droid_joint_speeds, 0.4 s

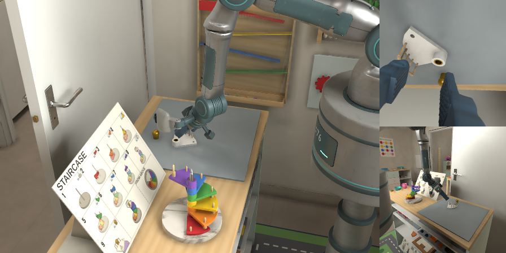R joints 22 69 107 41 -37 -4, 540 -316 92, 32 -57 -76, 87 50 0, 46. Torso joints 391. Base. Camera 711 1055 1044, -12 -82 -56, -99 15 -1

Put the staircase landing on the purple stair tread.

[0.01, 0.03, -0.05, 0.00, 0.01, -0.02, 0.49, 0.000, 0.000, 0.000, 0.000]
